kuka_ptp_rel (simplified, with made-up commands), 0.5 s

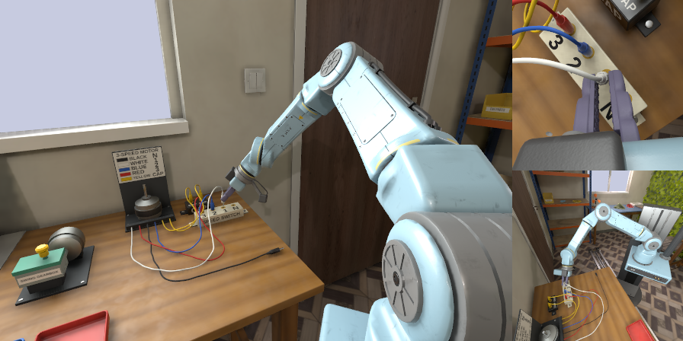R joints 73 62 34 87 14 30 -102, 530 -428 71, 62 19 -76, 29 -96 -1, 10. Torso joints 530. Base. Camera 166 226 431, 34 -87 -35, -93 -36 -3

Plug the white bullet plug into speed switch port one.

PTP_REL {A1 -0.29, A2 1.17, A3 -0.04, A4 -0.65, A5 -0.10, A6 -0.52, A7 -0.09}
GRIP(5.9)
